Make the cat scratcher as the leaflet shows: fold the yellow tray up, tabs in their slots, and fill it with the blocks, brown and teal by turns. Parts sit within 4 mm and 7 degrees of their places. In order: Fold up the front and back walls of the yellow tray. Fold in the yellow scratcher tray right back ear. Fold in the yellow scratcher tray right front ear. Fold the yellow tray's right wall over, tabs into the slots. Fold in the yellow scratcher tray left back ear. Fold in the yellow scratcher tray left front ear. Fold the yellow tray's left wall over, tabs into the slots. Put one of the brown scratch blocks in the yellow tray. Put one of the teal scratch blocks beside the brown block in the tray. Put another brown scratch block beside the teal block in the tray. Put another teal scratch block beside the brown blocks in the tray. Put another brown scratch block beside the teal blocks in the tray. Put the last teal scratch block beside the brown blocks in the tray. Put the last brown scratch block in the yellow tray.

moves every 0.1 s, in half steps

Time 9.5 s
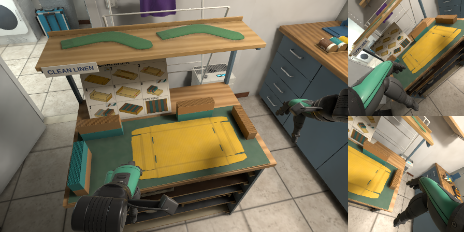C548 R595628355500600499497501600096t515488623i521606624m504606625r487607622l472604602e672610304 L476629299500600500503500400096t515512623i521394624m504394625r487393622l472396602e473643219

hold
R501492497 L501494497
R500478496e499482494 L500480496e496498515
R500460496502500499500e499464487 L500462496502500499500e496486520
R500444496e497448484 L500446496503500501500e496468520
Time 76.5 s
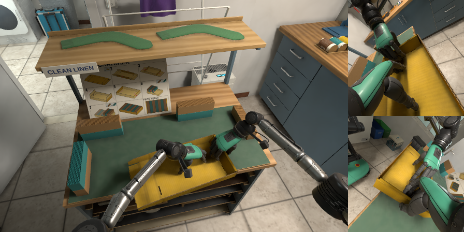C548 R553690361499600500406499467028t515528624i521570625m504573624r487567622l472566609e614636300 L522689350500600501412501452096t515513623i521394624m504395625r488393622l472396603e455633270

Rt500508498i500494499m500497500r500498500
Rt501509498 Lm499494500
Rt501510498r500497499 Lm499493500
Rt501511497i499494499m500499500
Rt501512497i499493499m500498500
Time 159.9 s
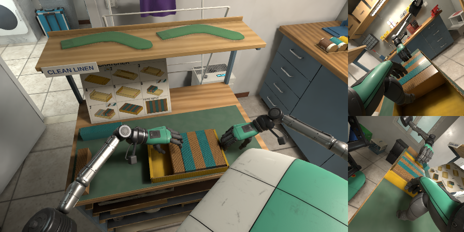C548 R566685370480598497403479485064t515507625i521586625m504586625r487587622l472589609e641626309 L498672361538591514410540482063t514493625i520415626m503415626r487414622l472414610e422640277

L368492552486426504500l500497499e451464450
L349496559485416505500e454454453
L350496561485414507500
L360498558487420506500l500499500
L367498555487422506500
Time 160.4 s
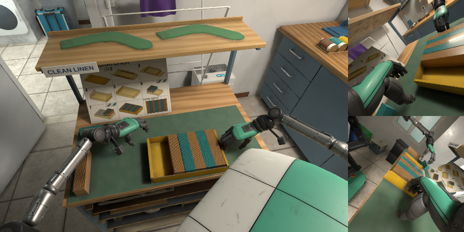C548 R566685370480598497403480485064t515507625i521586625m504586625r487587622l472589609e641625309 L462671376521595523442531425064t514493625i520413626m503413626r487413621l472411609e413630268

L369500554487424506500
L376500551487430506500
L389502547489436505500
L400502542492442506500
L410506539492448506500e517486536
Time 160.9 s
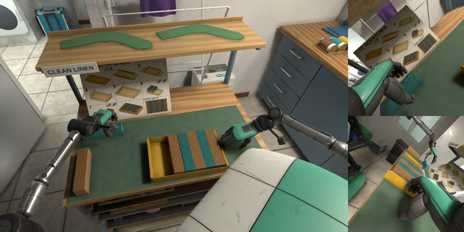C548 R566685370480598497403480485064t515507625i521586625m504586625r487587622l472589609e641625309 L432671389504598521493521402064t514493625i520413626m503413626r487413621l472411609e413625272

L419508535491454504500
L432508529491460504500
L460506518495474504500
L485502507
hold
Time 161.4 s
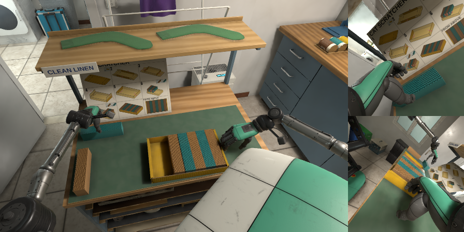C548 R566685370480598497403480485064t515507625i521586625m504586625r487587622l472589609e641626309 L418673395497599516519516403064t514493625i520413626m503413626r487413621l472411609e417623279

hold
hold
L504524498499500498500t501496500i501504500m501505500r500505500l500506500
L505544496
L505546496i500504500m500505500r500505500l500505500
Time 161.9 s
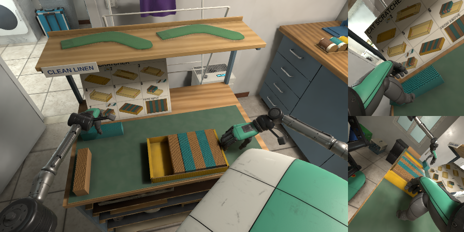C548 R566685370480598497403480485064t515507625i521586625m504586625r487587622l472589609e641626309 L418677394497599515519516403058t515490625i521416626m504417626r487417621l472416609e418625279

L501530497t500496500i500505500m500506500r500505500l500505500
L502516499i500505500m500506500r500505500l500505500
L500510500t500496500i500505500m500506500r500505500l500505500
Lt500496500i500505500m500506500r500505500l500505500
Lt500496500i500506500m500506500r500505500l500505500
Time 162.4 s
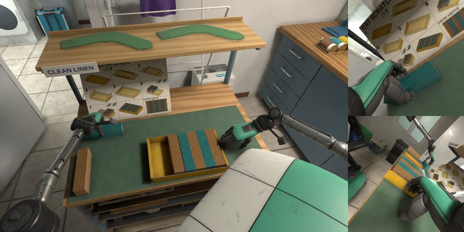C548 R566685370480598497403480485064t515507625i521586625m504586625r487587622l472589609e641626309 L418682394497599516519516403047t515486625i521423626m504425626r488423621l472423609e418627279

Lt500496500i500506500m500506500r500504500l500505500
Lt500495500i500506500m500503500r500504500l500505500
Lt500500499i500506500m500501499r500504500l500505500
L501496497t500496499i500502499m500503498r500506500l500505500
L501482497t500490499i500503499m500504499r500500501
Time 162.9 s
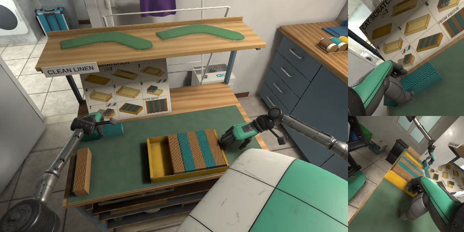C548 R566685370480598497403480485064t515507625i521586625m504586625r487587622l472589609e641626309 L418682394497599516519516403040t515485625i521430626m504429626r487430621l472431609e418627279

L511464495500506500500t501483498i500505499m500505499r500501500
L545452477505530497500t500482497i500507499r500502499
L584452457510556498500t500483497i500508498m500507498l500501500e465486448
L606456442514570496500i499509498l500502500e464490442
L612460442514574496500r500502500
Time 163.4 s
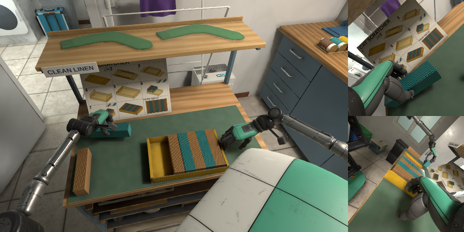C548 R566685370480598497403480485064t515507625i521586625m504586625r487587622l472589609e641626309 L432671387504598521489521403037t516482625i521430625m504430626r487430622l472434609e412624270

L608468443513574494500
L605472447513572494500
L605476447515570493500
L605480447515570493500
L603484446513570494500
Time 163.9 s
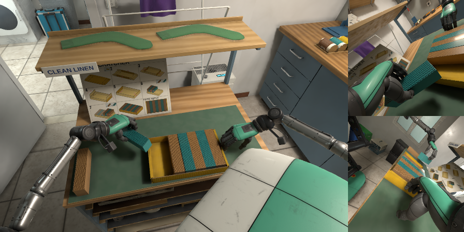C548 R566685370480598497403480485064t515507625i521586625m504586625r487587622l472589609e641626309 L459665373522594525437533429037t516482625i520430625m504431626r487430622l472435609e410628265

L600490449513568494500
L597496453511564495500e521522526
L592500455511560495500t498484497i500508498r501503499e523520531
L588504457511558495500e527520534
L579508461508552494500
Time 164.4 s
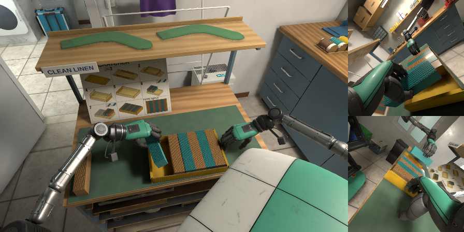C548 R566685370480598497403480485064t515507625i521586625m504586625r487587622l472589609e641625309 L483664361537591518412541475037t515483625i521430625m504431626r488431622l472435609e415634270

L550502475505534496500
hold
L502500499500502500500
hold
L500500500
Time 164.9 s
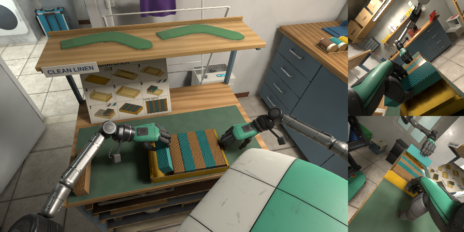C548 R566685370480598497403480485064t515507625i521586625m504586625r487587622l472589609e641625309 L490664357541590514410542490037t515483625i521430625m504431626r488431622l472435609e418636274

L501506502503500501500
L503518503505502502500
L505526502506502504500
L504530500
L503524497
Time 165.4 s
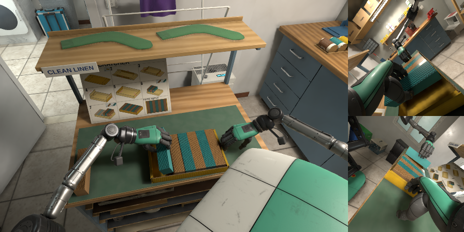C548 R566685370480598497403480485064t515507625i521586625m504586625r487587622l472589609e641625309 L491669358539590517409541492037t515483625i521430625m504431626r488431622l472435609e419638274

L502514490
L500510491497500499500
L498518501488500497500
L499530507485500496500
L502538508490500498500
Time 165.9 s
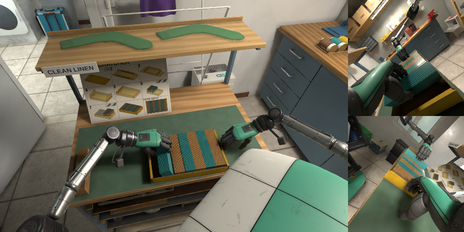C548 R566685369480598497403480485064t515507625i521586625m504586625r487587622l472589609e641625309 L491673357540591512410542490037t515483625i521431625m504431625r488431622l472435609e420640274

L503536505496500500500
L506524504
L507512501
L502508499
L497506499e496496500
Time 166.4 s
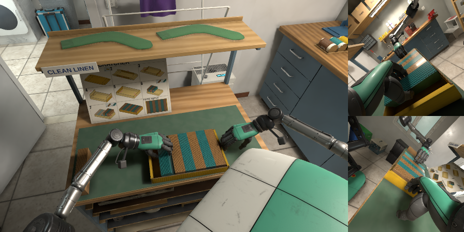C548 R566685370480598497403480485064t515507625i521586625m504586625r487587622l472589609e641625309 L492680358541591509410542489037t515483625i521431625m504431625r488431622l472435609e423642276

hold
hold
L500502500
hold
Lt499487498i500505499m501505499r500502499
L497500499t500496500i500502500m500502500r500501500
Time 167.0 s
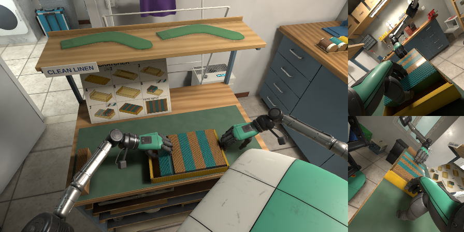C548 R566685370480598497403480485064t515507625i521586625m504586625r487587622l472589609e641626309 L492680358541591509410542488037t515483625i521430625m504430626r488430621l472435609e422641276

L497498499t500501500i500499500m500499500r500499500l500499500
L496496500t500501500i500499500m500499500r500499500l500498500
L496494500t500502500i500498500m500498500r500498500l500497500
L497488499t500502500i500498500m500498500r500497500l500497500
L499480498t500505500i500494500m500493500r500493500l500493500
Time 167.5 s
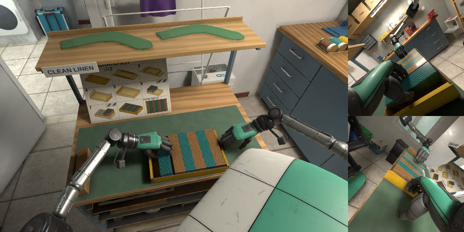C548 R566685370480598497403480485064t515507625i521586625m504586625r487587622l472589609e641626309 L491678358541591509410542489043t515486625i521427625m504428626r488427622l472432609e421641275

L500456500t500508500i500489500m500487500r500487500l500483500
L496434500t500508500i500488500m500487500r500487500l500481500
L476442496501500502500t500504500r500492500
L448470489503498505500t500501500
L409488480504496509500e465476459
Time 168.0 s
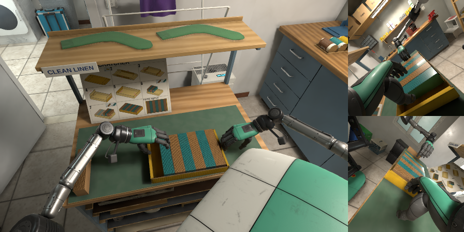C548 R566685370480598497403479485064t515507625i521586625m504586625r487587622l472589609e641626309 L484668357538592511409540488064t515494625i521414625m504414626r487414622l472411609e418637274

L376492474506494513500t500499500e456470443
L354494470508492516500e457470436
L349498469508492516500e465474439
L354498470508494516500e473474446
L360500470507494515500e479478455
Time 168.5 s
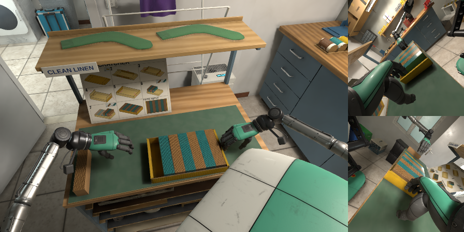C548 R566685370480598497403480485064t515507625i521586625m504586625r487587622l472589609e641625309 L447667350525595519405528485064t515493625i521414625m504413626r487414622l472412609e409630259

L361500472507494515500e483480459
L359500472508492516500
L369502475505494515500
L388506477504494514500
L417520483504496509500
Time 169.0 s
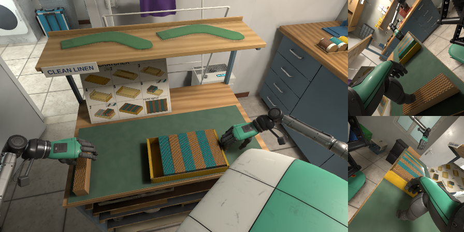C548 R566685370480598497403480485064t515507625i521586625m504586625r487587622l472589609e641626309 L414668344512596526404518480064t515493625i521414625m504413626r487414622l472412609e406626251

L445534490503498507500
L473528495
hold
hold
hold
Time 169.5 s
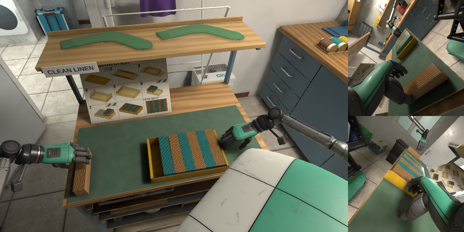C548 R566685370480598497403480485064t515507625i521586625m504586625r487587622l472589609e641626309 L409672344510596527403516480064t515493625i521414625m504413626r487414622l472412609e406627251

hold
L504522498500498500500t500499500i500502500m500503500r500503500l500503500
L505542497t500497500i500505500m500505500r500505500l500505500
L504546498m500505500r500505500
L503530501t500497500i500505500m500506500r500505500l500504500
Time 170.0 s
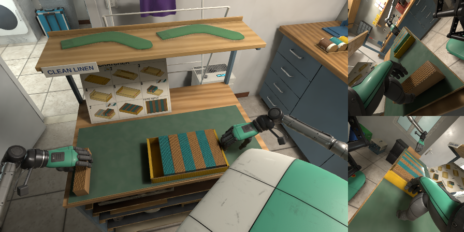C548 R566685370480598497403480485064t515507625i521586625m504586625r487587622l472589609e641626309 L410679343510596527403516479057t515491625i521418625m504418626r488418622l472416609e406629251

L501516502t500497500i500505500m500506500r500505500l500505500
L500508500t500497500i500505500m500506500r500505500
Lt500496500i500505500m500506500r500505500l500504500
Lt500496500i500505500m500506500r500505500l500505500
Lt500496500i500505500m500506500r500505500
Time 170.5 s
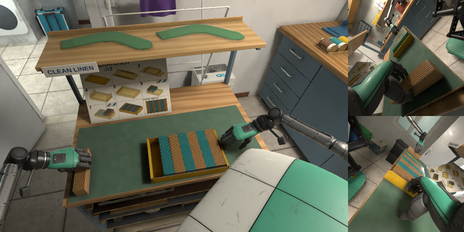C548 R566685370480598497403480485064t515507625i521586625m504586625r487587622l472589609e641626309 L410681343510596527403516479044t515486625i521426626m504427626r488426622l472423609e406630251

Lt500495500i500505500m500507499r500505500l500505500
Lt500500499i500506500m500502499r500505500l500505500
L500498500i500506500r500505500l500505500
L500484500t500495499i500501499m500502499r500506500l500507500
L509470500t500487499i500502499m500504499e495482494
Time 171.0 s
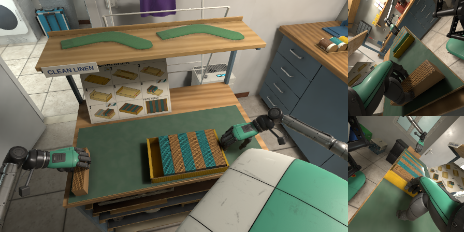C548 R566685370480598497403480485064t515507625i521586625m504586625r487587622l472589609e641626309 L410680343510596527403516479040t515486624i521432626m504431625r488434622l472431609e406630251

L549460510501500502500t501482498i500504499m500505499
L594462518503502503500t501483498i500507499r500503499
L624466524i500509498m501507498
L626470525504502500500t499485497
L626472525504502500500t499484497
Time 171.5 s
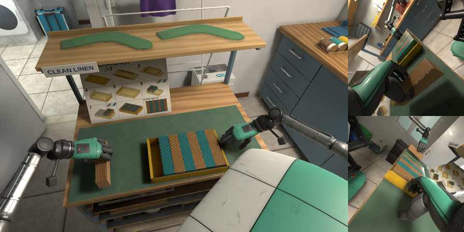C548 R566685370480598497403480485064t515507625i521586625m504586625r487587622l472589609e641625309 L435671348509595529403515481037t516484624i521431625m504431625r487436622l472435609e406627250

L621474523504502500500i500508498e504500522
L621476523504502500500e507498534
L624476524504502500500
L626476525504502500500
L628478524504502500500
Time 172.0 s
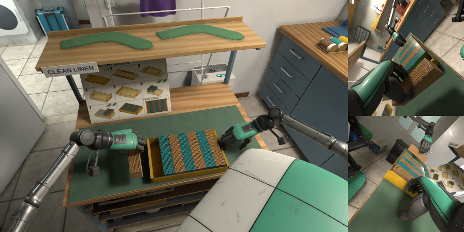C548 R566685370480598497403480485064t515507625i521586625m504586625r487587622l472589609e641625309 L467665354509594532403515483037t516484624i521431625m504431625r487436622l472435609e408628258

L614488522504502500500
L594498518504502500500e522504547
L553504511
L520502504
L500500500
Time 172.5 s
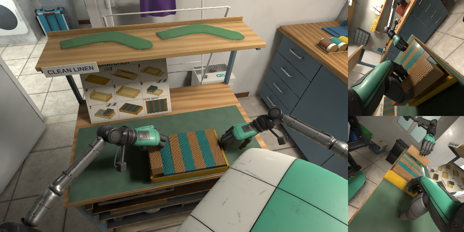C548 R566685370480598497403480485064t515507625i521586625m504586625r487587622l472589609e641625309 L483664357509594534402515485037t516484624i521431625m504431625r487436622l472435609e412629268

Lt498484497
hold
hold
L503506503498504505500
L507514506495508509500
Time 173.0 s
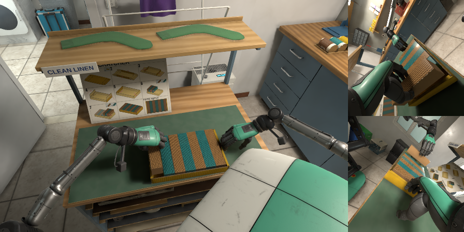C548 R566685370480598497403480485064t515507625i521586625m504586625r487587622l472589609e641625309 L483665357508594533402513486037t516484624i521432625m504431625r487436622l472435609e413630268

L510520507493506508500
L507522506
L507514506
L506504504500500500500
hold
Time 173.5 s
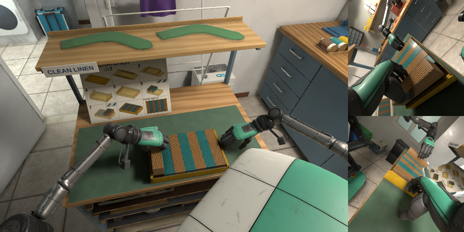C548 R566685370480598497403480485064t515507625i521586625m504586625r487587622l472589609e641625309 L485669359506595530401510488037t516484624i521432625m504431625r487436622l472435609e415631272

L502500499
L500508496507500501500
L500514491514500502500
L502512486
L502506486
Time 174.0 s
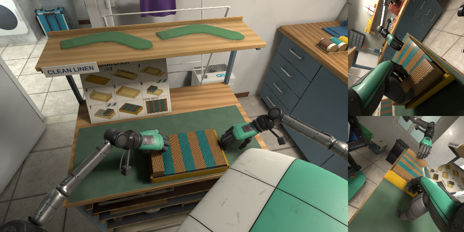C548 R566685370480598497403480485064t515507625i521586625m504586625r487587622l472589609e641625309 L485671357505593536401510488037t516484624i521432625m504431625r487436622l472435609e414632269

L501512493495500498500
L497522503488500499500
L497524508488500499500
L499520507
L499512503497500499500
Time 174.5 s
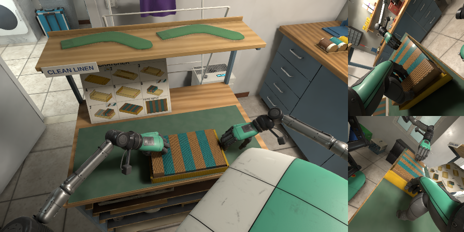C548 R566685370480598497403480485064t515507625i521586625m504586625r487587622l472589609e641625309 L485676357506595530401510488037t516484624i521432625m504431625r487436622l472435609e415633271

L500506500
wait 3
Lt499492499i500503499m500503499r500502500
Lt500499500i500500501m500501500r500499500
L500498500t500501500i500499500m500499500l500499500
Lt500501500i500498500m500498500r500498500l500498500
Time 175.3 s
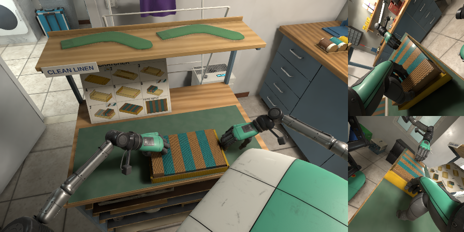C548 R566685370480598497403480485064t515507625i521586625m504586625r487587622l472589609e641625309 L485676357506595530401510488040t516486625i521430626m504430626r487435622l472434609e415634271

L500494500t500502500i500498500m500497500r500497500l500497500
R500494500 L500486500t500502500i500497500m500497500r500497500l500496500
R500464500 L499460498t500507500i500490500m500489500r500489500l500488500
R505430497499504498500 L494436496500498500500t499509500i500485500m500486500r500482500l500482500
R526406486500530496500 L460432481491482495500t499506500l501486500e474464472
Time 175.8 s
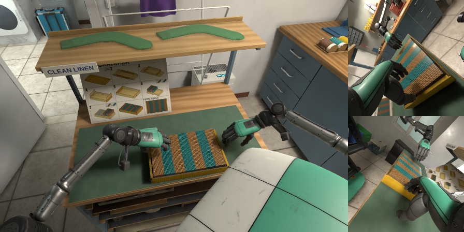C548 R567676370480598497403480488064t515507625i521586625m504586625r487587622l472589609e642623308 L484667357506595530402511486061t515494625i521417626m504417626r487419622l472417610e415631271

R548400471498558492500 L421448464482464489500t500501500r500490500
R558396462498572492500 L393458450476450487500l501498500
R551402463498568492500 L386460445475446485500l500497500
R532438479500542496500 L390460447475448485500t500499500
R513476494499516498500 L404464459476456487500
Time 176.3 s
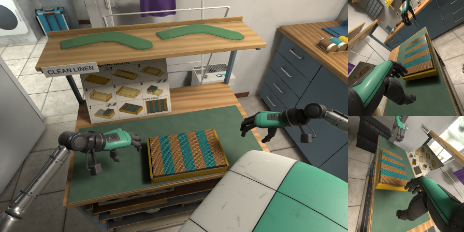C548 R578655363487599505407486535064t515507625i521586625m504586625r487587622l472589609e652600285 L458656344509599513418515444064t515493625i521414626m504414626r487413622l472411609e405623251

L441476477483472492500
R502502504
R503502501500500500500
hold
R499498498
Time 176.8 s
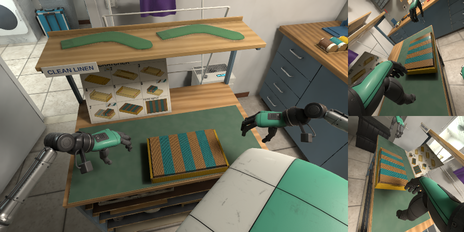C548 R579655363487599505408486536064t515507625i521586625m504586625r487587622l472589609e652600284 L453655343511599508424513437064t515493625i521414626m504414626r487413622l472411609e404620246

hold
hold
hold
hold
hold
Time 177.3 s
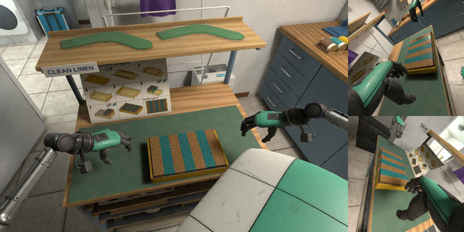C548 R579655363487599505407486535064t515507625i521586625m504586625r487587622l472589609e652600284 L453655343511599508424513437064t515493625i521414626m504414626r487413622l472411609e404620246

hold
hold
R500500500
hold
hold
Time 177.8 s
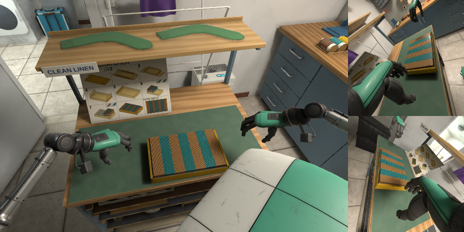C548 R579655363487599505407486535064t515507625i521586625m504586625r487587622l472589609e652600284 L453655343511599508424513437064t515493625i521414626m504414626r487413622l472411609e404620246

done
